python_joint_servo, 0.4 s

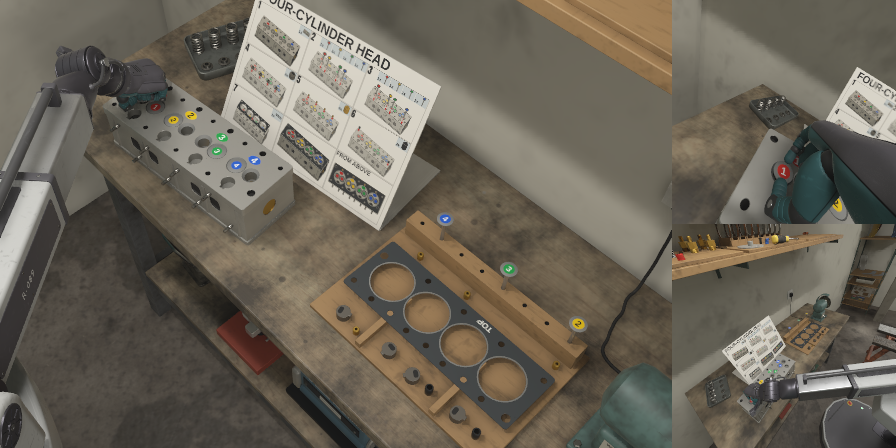R joints -56 85 162 -23 -50 54, 507 612 108, -1 18 -98, 96 26 4, 7, tips 18 28 104, 18 65 105, 7 34 77, -7 30 70, -18 31 62. Torso joints 708. Base. Camera 266 -555 1274, 29 51 -81, 87 -50 0
arm.servo_j([-0.978, 1.479, 0.162, -0.407, -0.879, 0.938])
arm.gripper.move(0.007)
arm.move_thumb(0.018, 0.028, 0.104)
arm.move_index(0.018, 0.065, 0.105)
arm.move_middle(0.007, 0.034, 0.077)
arm.move_ring(-0.007, 0.030, 0.070)
arm.move_little(-0.018, 0.031, 0.062)
torso.move(0.708)
base.move(0.000, 0.000, 0.000)

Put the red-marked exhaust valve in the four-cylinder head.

arm.servo_j([-0.967, 1.497, 0.156, -0.393, -0.891, 0.915])
arm.gripper.move(0.017)
arm.move_thumb(0.017, 0.021, 0.105)
arm.move_index(0.017, 0.075, 0.106)
arm.move_middle(0.007, 0.035, 0.080)
arm.move_ring(-0.009, 0.031, 0.073)
arm.move_little(-0.018, 0.032, 0.064)
